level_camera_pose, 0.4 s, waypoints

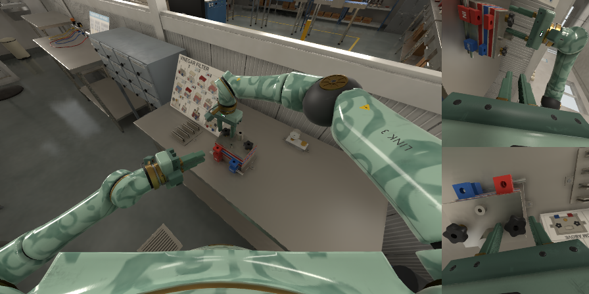R 23 463 445, 0 100 0, -81 0 58, 52. L -64 380 257, 81 18 56, 9 -98 18, 13. Base. Head 0 52. Camera 593, 0 79 61, 100 0 0
R506616361500600500419500558052 L484595314581518556509402518013 B500500500 E500500

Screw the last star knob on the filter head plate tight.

R506616361500600500419500559010
